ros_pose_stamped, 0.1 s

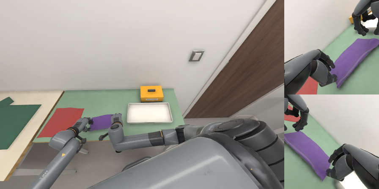R 448 39 69, 17 -5 -98, 98 -8 18, 19, tips 17 29 124, 25 65 124, 6 65 124, -13 40 67. L 495 230 67, 18 -4 -98, -89 41 -18, 20, tips 17 -29 124, 25 -65 124, 6 -65 125, -13 -40 67. Base. Camera 121 -28 739, 59 -23 -78, -36 -93 0
right_pose: {position: {x: 0.4483, y: 0.0392, z: 0.0687}, orientation: {x: 0.735, y: 0.672, z: 0.049, w: 0.076}}
right_gripper: {position: 0.0193}
right_thumb: {thumb_x: 0.0168, thumb_y: 0.0290, thumb_z: 0.1235}
right_index: {index_x: 0.0251, index_y: 0.0647, index_z: 0.1244}
right_middle: {middle_x: 0.0056, middle_y: 0.0648, middle_z: 0.1243}
right_ring: {ring_x: -0.0131, ring_y: 0.0404, ring_z: 0.0668}
left_pose: {position: {x: 0.4954, y: 0.2297, z: 0.0668}, orientation: {x: -0.540, y: 0.837, z: -0.068, w: 0.066}}
left_gripper: {position: 0.0196}
left_thumb: {thumb_x: 0.0169, thumb_y: -0.0286, thumb_z: 0.1237}
left_index: {index_x: 0.0251, index_y: -0.0646, index_z: 0.1244}
left_middle: {middle_x: 0.0056, middle_y: -0.0648, middle_z: 0.1246}
left_ring: {ring_x: -0.0131, ring_y: -0.0400, ring_z: 0.0667}
base: {forward: 0.0000, left: 0.0000, turn_left: 0.000}

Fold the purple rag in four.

right_pose: {position: {x: 0.4584, y: 0.0387, z: 0.0776}, orientation: {x: 0.692, y: 0.720, z: 0.025, w: 0.044}}
right_gripper: {position: 0.0248}
right_thumb: {thumb_x: 0.0168, thumb_y: 0.0259, thumb_z: 0.1235}
right_index: {index_x: 0.0251, index_y: 0.0677, index_z: 0.1244}
right_middle: {middle_x: 0.0056, middle_y: 0.0678, middle_z: 0.1243}
right_ring: {ring_x: -0.0133, ring_y: 0.0400, ring_z: 0.0662}
left_pose: {position: {x: 0.4918, y: 0.2279, z: 0.0766}, orientation: {x: -0.487, y: 0.872, z: -0.035, w: 0.038}}
left_gripper: {position: 0.0251}
left_thumb: {thumb_x: 0.0169, thumb_y: -0.0256, thumb_z: 0.1237}
left_index: {index_x: 0.0251, index_y: -0.0676, index_z: 0.1244}
left_middle: {middle_x: 0.0056, middle_y: -0.0678, middle_z: 0.1246}
left_ring: {ring_x: -0.0132, ring_y: -0.0399, ring_z: 0.0667}
base: {forward: -0.0001, left: 0.0000, turn_left: 0.000}
